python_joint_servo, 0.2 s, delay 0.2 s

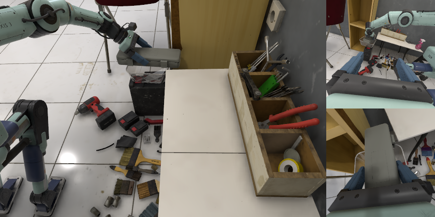R joints 9 80 -35 29 145 -51 111, 494 -499 362, 0 -71 -71, -99 9 -9, 87. L joints 24 43 8 96 55 73 33, 362 98 546, 1 -98 -20, -100 -3 9, 94. Torso joints 21. Camera -335 -639 933, 66 7 -74, 4 -100 -6
right.servo_j([0.162, 1.390, -0.610, 0.507, 2.527, -0.890, 1.931])
right.gripper.move(0.087)
left.servo_j([0.414, 0.750, 0.131, 1.672, 0.958, 1.268, 0.582])
left.gripper.move(0.094)
torso.move(0.021)

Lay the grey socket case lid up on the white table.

right.servo_j([0.077, 1.131, -0.603, 0.908, 2.455, -0.860, 2.070])
right.gripper.move(0.077)
left.servo_j([0.414, 0.757, 0.131, 1.666, 0.957, 1.268, 0.580])
torso.move(0.024)
